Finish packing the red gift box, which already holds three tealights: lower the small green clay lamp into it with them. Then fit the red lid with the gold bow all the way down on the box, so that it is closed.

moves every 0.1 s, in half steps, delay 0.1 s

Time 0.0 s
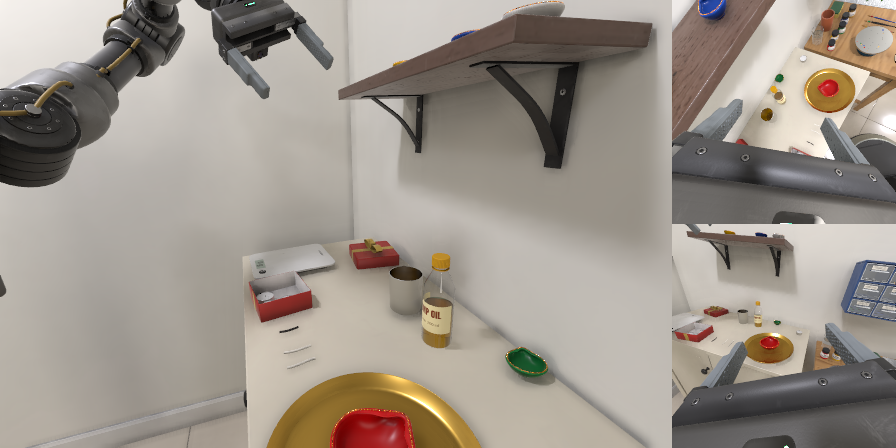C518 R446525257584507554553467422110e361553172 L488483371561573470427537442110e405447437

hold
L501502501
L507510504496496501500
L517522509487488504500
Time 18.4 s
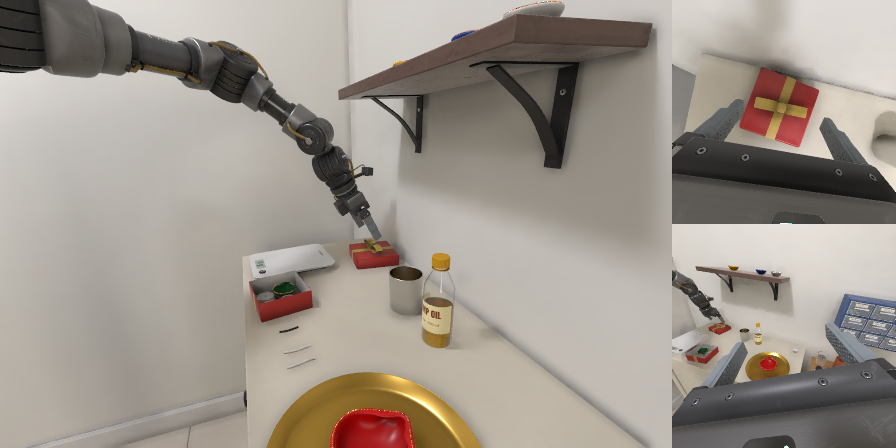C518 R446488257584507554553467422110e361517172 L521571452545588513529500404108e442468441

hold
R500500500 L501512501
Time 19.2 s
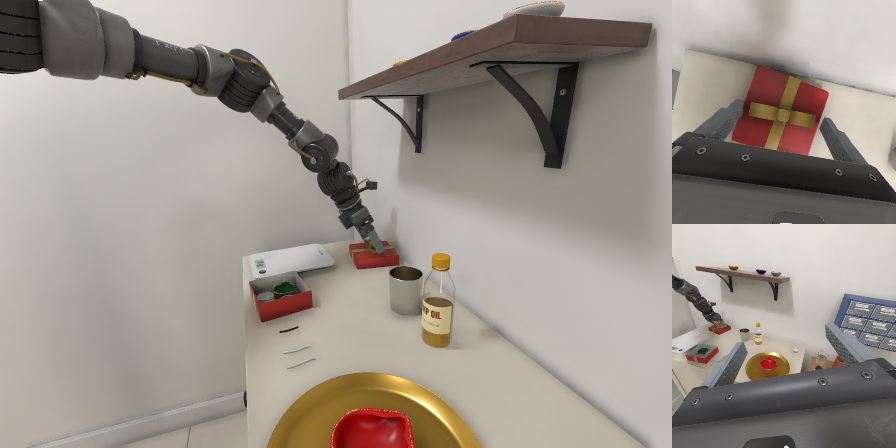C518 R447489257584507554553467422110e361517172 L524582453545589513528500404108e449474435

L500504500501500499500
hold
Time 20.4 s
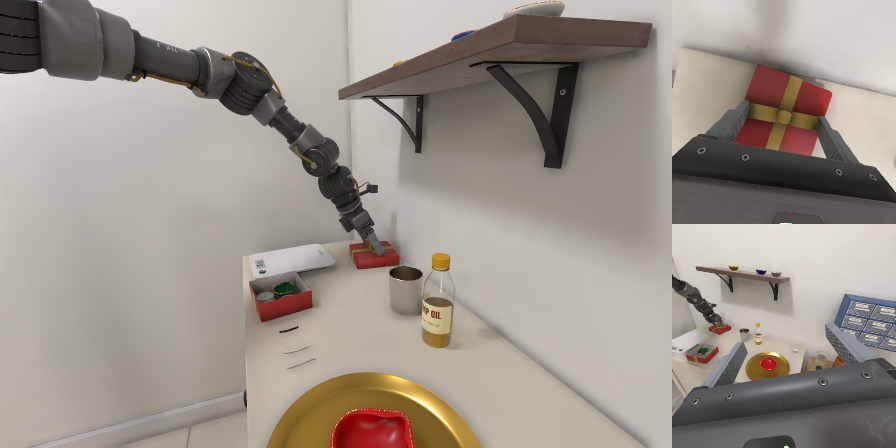C518 R446488257584507554553467422110e361517172 L524583453545588514528501404092e451476434

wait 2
L496482499
L487462496
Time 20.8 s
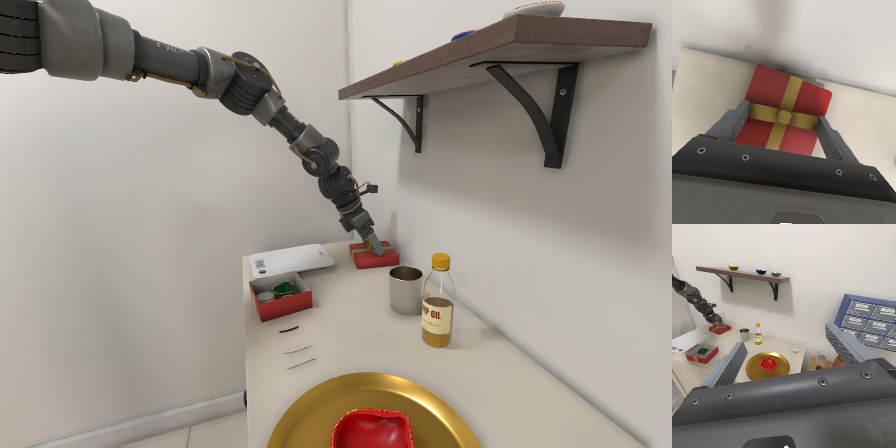C518 R446488257584507554553467422110e361517172 L524583453545588514528501404091e451476434

L475436488500498500500
L461422477500496500500
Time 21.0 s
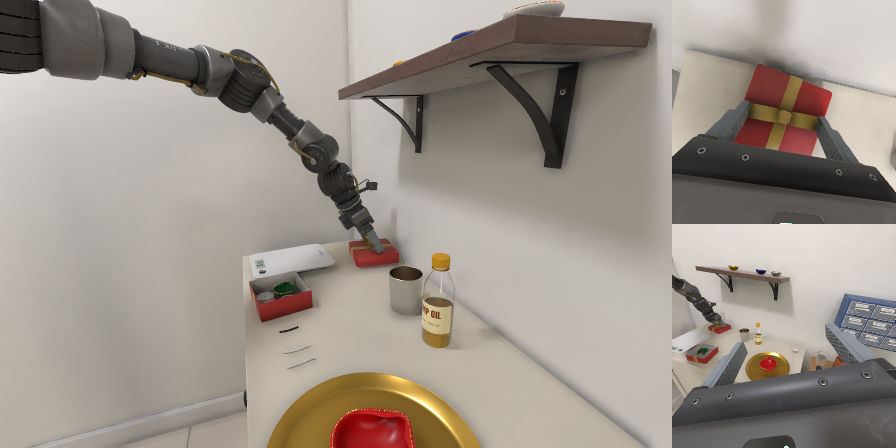C518 R447489257584507554553467422110e361517172 L523580453545588514528501404091e448473436

L441436454500490500500
Re500500500 L426466432500486500500e437480533
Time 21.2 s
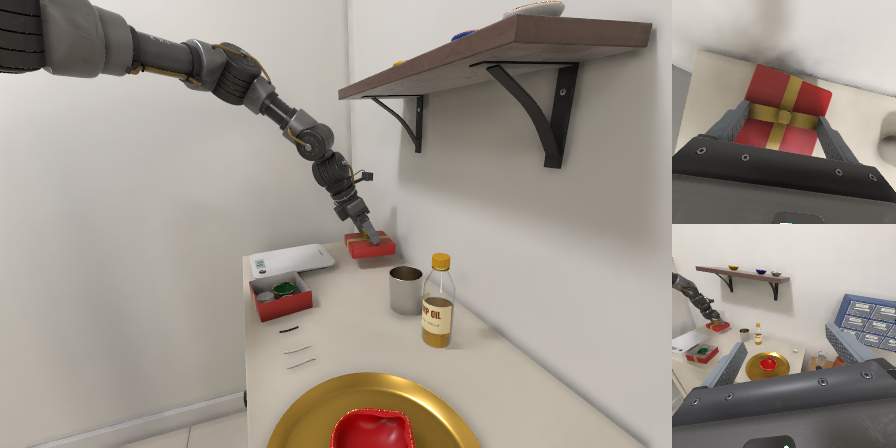C518 R447488257584507554553467422110e361517172 L520572451545588515529501404091e442468441

L418490418500482500500
L415500415499482501500
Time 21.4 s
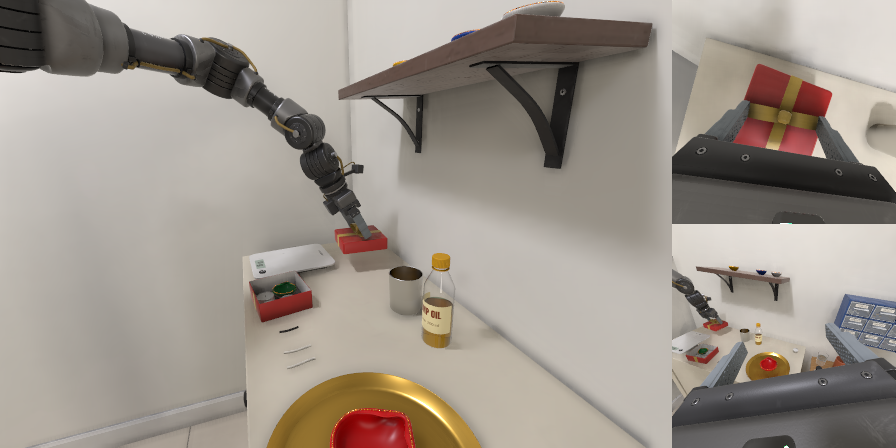C518 R446488257584507554553467422110e361517172 L512568445544588517534501406091e436465444

L412502415499482501500
L413502417499480501500
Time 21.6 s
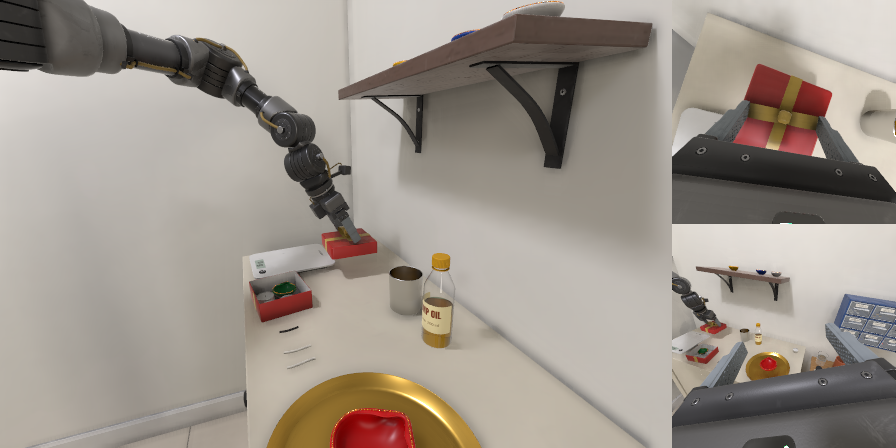C518 R446488257584507554553467422110e361517172 L504567436543588520540501408091e432465446

L416502420499482501500
L423502424499484501500
